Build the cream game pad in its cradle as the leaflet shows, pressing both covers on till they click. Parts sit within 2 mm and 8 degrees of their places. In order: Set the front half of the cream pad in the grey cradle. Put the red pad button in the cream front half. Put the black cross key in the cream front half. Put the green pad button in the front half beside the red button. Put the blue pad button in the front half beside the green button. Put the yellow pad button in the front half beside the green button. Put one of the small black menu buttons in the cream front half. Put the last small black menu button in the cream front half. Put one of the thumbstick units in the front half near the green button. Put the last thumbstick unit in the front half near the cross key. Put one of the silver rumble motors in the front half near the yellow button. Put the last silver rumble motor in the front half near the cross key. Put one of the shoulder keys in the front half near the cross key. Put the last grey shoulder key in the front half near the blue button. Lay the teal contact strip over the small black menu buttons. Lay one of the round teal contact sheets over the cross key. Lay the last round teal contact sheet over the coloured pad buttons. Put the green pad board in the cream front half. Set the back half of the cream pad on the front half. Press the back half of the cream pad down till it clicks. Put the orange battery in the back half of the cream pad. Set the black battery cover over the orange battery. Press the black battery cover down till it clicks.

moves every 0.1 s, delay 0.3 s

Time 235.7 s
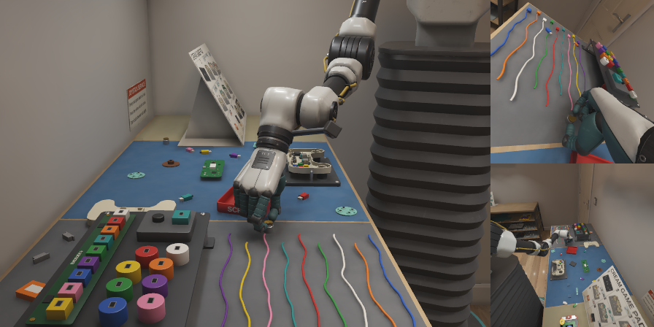C518 R511593436500600501457501410012t517527606i517566608m506544574r490540566l479539559e564527522

R501498500500500500500
hold
Rt500505500i500495500
R501498501
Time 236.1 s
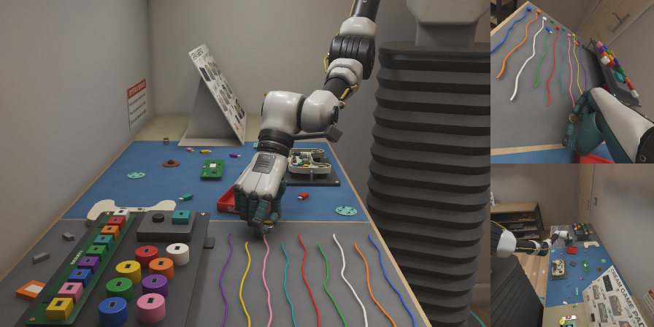C518 R511595436500600500456500410012t517527606i517566608m506544574r490540566l479539559e564527522

Ri501495500
Ri501495500
Rt500498499i500498499
Rt500499499m500500498r500500498l500501498
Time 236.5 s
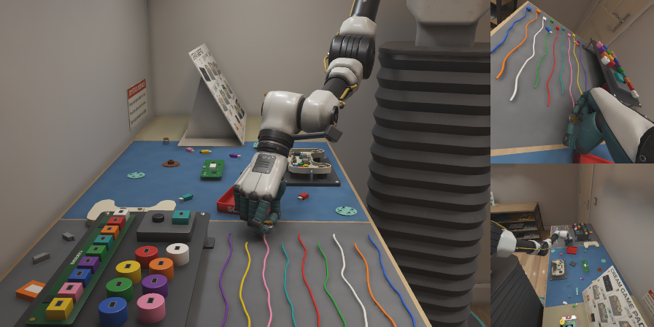C518 R511595435500600500456500410008t517531607i518563608m506544574r490540566l479539559e564526522

Rt500502499i500497499m500500497r500500497
Rt501503499m500500497l501500497
R501496501m500500497r500500497l501500498
R501494501m500500497r500501498l500501498
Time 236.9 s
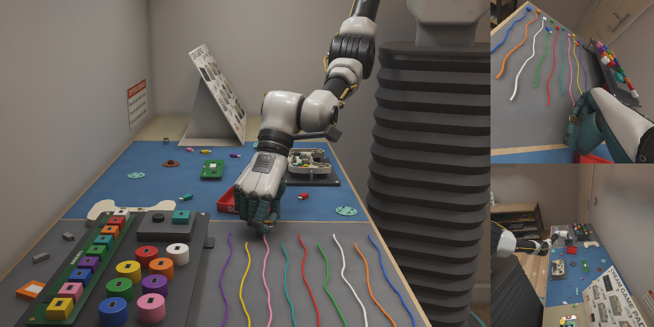C518 R511595435500600500456500410007t517530606i518561608m506544574r490540566l479539559e564526522

R501491501
R502488500i501497498r500501499
R502486500
R502487500
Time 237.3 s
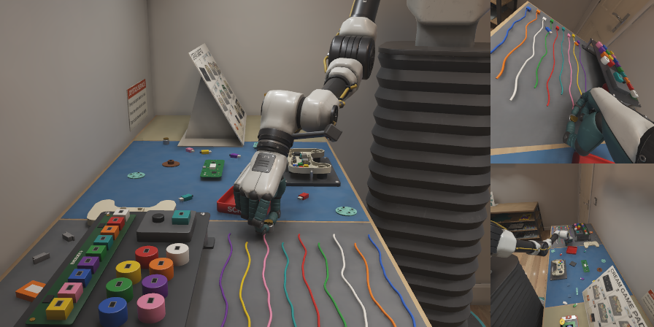C518 R511594436500600500456500410006t518532606i518561609m506544570r490540562l479540556e564527522

R501490501
R501493501
hold
hold
